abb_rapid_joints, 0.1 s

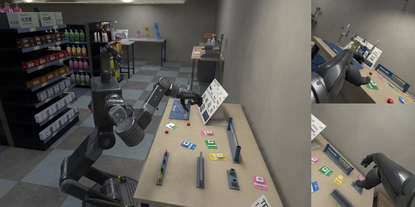R joints -6 93 41 130 64 -74 54, 425 -380 352, 42 -7 -90, 89 -16 43, 53, tips 15 13 125, 24 81 126, 7 81 125, -10 40 66, -21 39 59. L joints -20 38 -20 122 69 22 24, 382 158 86, 60 -79 -7, -75 -54 -38, 54, tips 15 -13 124, 24 -81 126, 6 -81 125, -10 -40 66, -22 -39 60. Torso joints 279. Base. Camera -104 -1309 827, 29 87 -40, 95 -32 1
T_ROB_R: MoveAbsJ [-5.8,92.6,40.7,130.2,63.9,-73.6,53.7], vmax, fine, tool0;
T_ROB_R: g_MoveTo 53.1;
T_ROB_R: Set_thumb [15.3,12.6,124.6];
T_ROB_R: Set_index [23.7,80.9,125.6];
T_ROB_R: Set_middle [6.6,80.6,125.2];
T_ROB_R: Set_ring [-9.8,40.3,66.3];
T_ROB_R: Set_little [-21.4,39.1,59.4];
T_ROB_L: MoveAbsJ [-20.5,38.4,-19.6,122.5,69.1,21.9,23.6], vmax, fine, tool0;
T_ROB_L: g_MoveTo 53.6;
T_ROB_L: Set_thumb [15.0,-12.5,124.4];
T_ROB_L: Set_index [23.6,-81.2,125.7];
T_ROB_L: Set_middle [6.1,-81.1,124.9];
T_ROB_L: Set_ring [-10.3,-40.3,65.9];
T_ROB_L: Set_little [-21.5,-39.2,59.7];
Set_torso [279.2];
Set_base [0.0,0.0,0.0];

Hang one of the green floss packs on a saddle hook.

T_ROB_R: MoveAbsJ [-5.9,92.7,40.6,130.1,63.8,-73.5,53.8], vmax, fine, tool0;
T_ROB_R: Set_thumb [15.3,12.9,124.6];
T_ROB_R: Set_index [23.6,80.5,125.6];
T_ROB_R: Set_little [-21.3,39.1,58.8];
T_ROB_L: MoveAbsJ [-18.7,51.3,-28.4,124.3,55.5,27.1,30.0], vmax, fine, tool0;
T_ROB_L: g_MoveTo 54.0;
T_ROB_L: Set_thumb [15.2,-11.9,124.3];
T_ROB_L: Set_index [23.6,-81.3,125.7];
T_ROB_L: Set_ring [-10.3,-40.2,65.9];
T_ROB_L: Set_little [-20.8,-39.3,59.2];
